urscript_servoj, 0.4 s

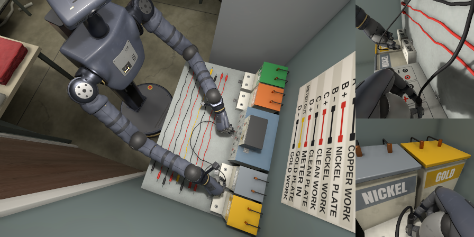R joints 45 13 -8 61 14 -55 46, 775 -263 61, 34 42 -84, 82 -56 5, 0, tips 15 37 125, 16 58 126, 6 45 62, -10 43 56, -22 42 51. L joints 45 11 -48 77 26 -41 -51, 703 -4 61, 79 14 -60, -17 99 0, 1, tips 15 -36 125, 16 -58 126, 6 -45 62, -10 -43 56, -22 -42 51. Torso joints 664. Base. Camera 573 -275 975, -17 20 -97, 88 48 -5
servoj([0.7832, 0.2236, -0.1377, 1.0668, 0.2521, -0.9575, 0.7942]) # right
rq_move(255) # right
set_thumb([0.015, 0.037, 0.125]) # right
set_index([0.016, 0.058, 0.126]) # right
set_middle([0.006, 0.045, 0.062]) # right
set_ring([-0.010, 0.043, 0.056]) # right
set_little([-0.022, 0.042, 0.051]) # right
servoj([0.7789, 0.1956, -0.8398, 1.3516, 0.4535, -0.7237, -0.8975]) # left
rq_move(253) # left
set_thumb([0.015, -0.036, 0.125]) # left
set_index([0.016, -0.058, 0.126]) # left
set_middle([0.006, -0.045, 0.062]) # left
set_ring([-0.010, -0.043, 0.056]) # left
set_little([-0.022, -0.042, 0.051]) # left
set_torso([0.664])
set_base([0.000, 0.000, 0.0000])

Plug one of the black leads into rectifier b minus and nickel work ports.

servoj([0.7735, 0.2166, -0.1387, 1.0219, 0.2502, -0.9082, 0.7859]) # right
set_thumb([0.019, 0.066, 0.111]) # right
set_index([0.022, 0.028, 0.112]) # right
set_middle([0.006, 0.045, 0.063]) # right
servoj([0.8136, 0.1826, -0.8481, 1.2780, 0.4899, -0.6895, -0.9330]) # left
rq_move(254) # left
set_thumb([0.017, -0.056, 0.117]) # left
set_index([0.019, -0.039, 0.118]) # left
set_middle([0.006, -0.045, 0.063]) # left
set_ring([-0.010, -0.044, 0.056]) # left
set_little([-0.021, -0.041, 0.051]) # left
set_base([0.000, 0.000, 0.0002])
